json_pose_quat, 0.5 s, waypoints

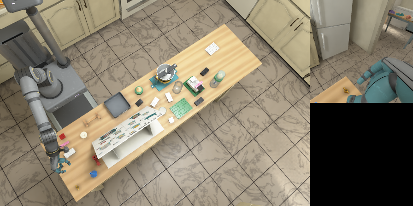R 597 -130 241, 42 30 -86, 38 -91 -14, 16, tips 13 20 105, 13 59 106, 6 37 62. Base. Camera 868 118 1500, -22 24 -95, 59 80 7
{"arm": {"position": [0.597, -0.130, 0.241], "rotation": [0.116, -0.948, -0.171, -0.240], "gripper": 0.016, "thumb": [0.013, 0.020, 0.105], "index": [0.013, 0.059, 0.106], "middle": [0.006, 0.037, 0.062]}, "base": [0.000, 0.000, 0.000]}

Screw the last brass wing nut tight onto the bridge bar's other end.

{"arm": {"position": [0.621, -0.175, 0.158], "rotation": [0.032, -0.968, -0.151, -0.198], "gripper": 0.015, "thumb": [0.014, 0.019, 0.105], "middle": [0.005, 0.037, 0.062]}}
